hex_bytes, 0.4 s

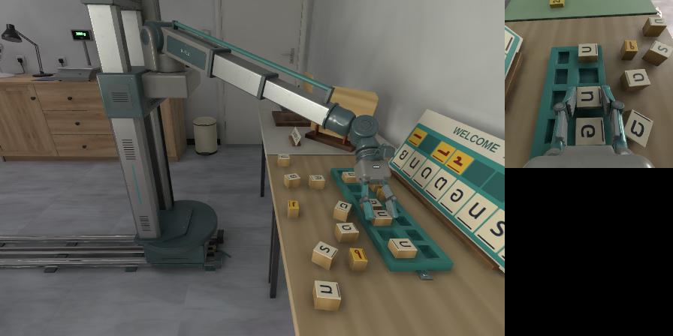R 313 378 506, 2 63 -78, -100 0 -3, 43. Base. Camera 421, 1 46 89, 100 -1 0

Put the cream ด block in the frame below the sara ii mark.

8A67FF777800800800705800800800
